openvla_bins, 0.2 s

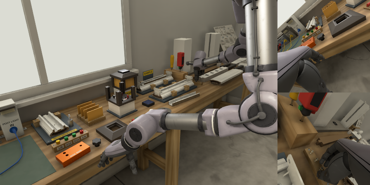R 440 -102 1502, 5 91 40, 30 -40 87, 17, tips 15 31 124, 22 63 126, 5 63 125, -11 40 66, -27 37 59. L -64 269 726, 4 93 37, 85 17 -50, 96, tips 15 12 123, 26 -105 124, 5 -106 125, -16 -106 122, -40 -102 103. Base. Camera 1264, -4 -93 -37

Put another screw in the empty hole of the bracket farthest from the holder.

128 128 128 128 128 128 45 128 128 128 128 128 128 128 128 128 128 128 128 128 128 128 128 128 128 128 128 128 255 128 128 128 128 128 128 128 128 128 128 128 128 128 128 128 128 128 128
